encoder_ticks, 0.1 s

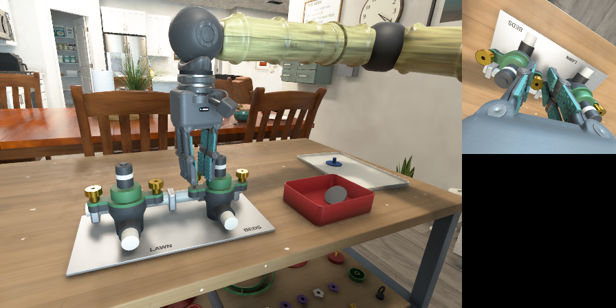R joints 96 8 88 97 96 88 -91, 633 220 923, -1 0 -100, 0 100 0, 23. Torso joints 569. Camera 221 424 1105, 79 -53 -31, -55 -83 4
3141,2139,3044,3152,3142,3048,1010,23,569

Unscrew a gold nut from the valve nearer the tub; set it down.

3152,2137,3048,3153,3151,3051,1068,19,569
